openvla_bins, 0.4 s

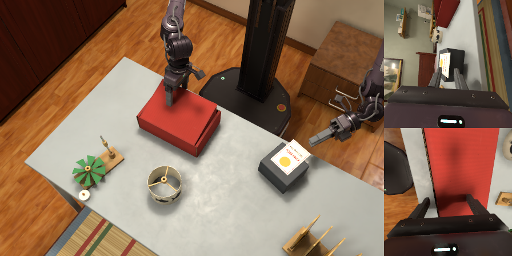R -53 -121 1338, -7 63 78, -51 65 -57, 92. L 404 46 1250, -86 49 12, 28 27 92, 30. Base. Camera 1205, -2 -50 -87

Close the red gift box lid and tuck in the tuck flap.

129 125 128 139 133 123 213 128 128 128 128 128 128 70 128 128 128
